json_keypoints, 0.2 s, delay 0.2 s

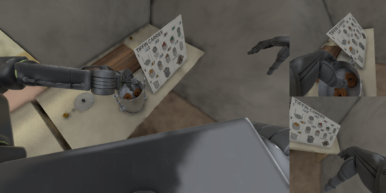R 322 -467 336, 0 0 -100, 100 0 0, 81, tips 13 -11 103, 18 89 104, 3 90 105, -11 90 102, -24 88 86. L 401 -7 200, -3 -34 -94, -100 9 0, 35, tips 12 -6 104, 13 -72 105, 5 -36 62, -8 -34 53, -18 -33 48. Base. Camera 114 -13 616, 45 -8 -89, -17 -98 0
{"right": {"points": [322.5, -467.3, 456.0, 271.9, -467.0, 336.1, 372.5, -467.0, 335.9], "thumb": [12.6, -10.5, 103.2], "index": [17.7, 89.0, 104.3], "middle": [3.3, 89.6, 105.3], "ring": [-10.5, 89.9, 102.2], "little": [-23.6, 87.8, 85.8]}, "left": {"points": [404.9, 33.5, 313.4, 373.3, -4.3, 200.5, 428.5, -9.3, 200.3], "thumb": [12.4, -6.0, 104.3], "index": [12.8, -71.6, 105.2], "middle": [5.1, -36.4, 62.3], "ring": [-8.0, -34.2, 53.3], "little": [-18.4, -33.4, 47.7]}, "base": [0.0, 0.0, 0.000]}

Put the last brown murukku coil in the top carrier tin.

{"right": {"points": [322.5, -466.6, 456.2, 272.0, -466.6, 336.2, 372.6, -466.5, 336.1]}, "left": {"points": [490.5, 81.8, 332.3, 460.8, 69.2, 213.4, 516.2, 65.7, 212.9], "thumb": [12.4, -5.9, 104.3], "index": [12.8, -71.8, 105.2], "middle": [5.1, -36.4, 62.4], "ring": [-8.0, -34.2, 55.9], "little": [-18.3, -33.2, 49.4]}, "base": [0.0, 0.0, 0.001]}
